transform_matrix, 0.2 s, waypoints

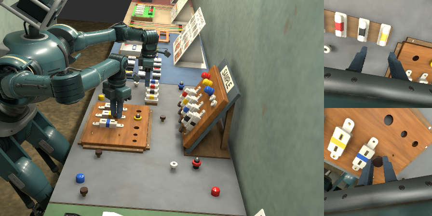R 381 -82 894, 1 0 -100, 84 -54 1, 21. L 441 238 904, 2 0 -100, 14 -99 0, 48. Base. Camera 696 -1318 1595, -10 88 -46, 98 15 8
right matrix: 0.536 0.844 0.008 0.381 0.844 -0.536 0.002 -0.082 0.006 0.006 -1.000 0.894; gripper: 0.021
left matrix: 0.990 0.143 0.020 0.441 0.143 -0.990 0.000 0.238 0.020 0.003 -1.000 0.904; gripper: 0.048
base: 0.000 0.000 0.000

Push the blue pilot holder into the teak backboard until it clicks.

right matrix: 0.388 0.922 0.005 0.341 0.922 -0.388 0.000 -0.075 0.002 0.005 -1.000 0.895; gripper: 0.000
left matrix: 0.989 0.142 0.036 0.474 0.142 -0.990 0.008 0.280 0.036 -0.003 -0.999 0.904
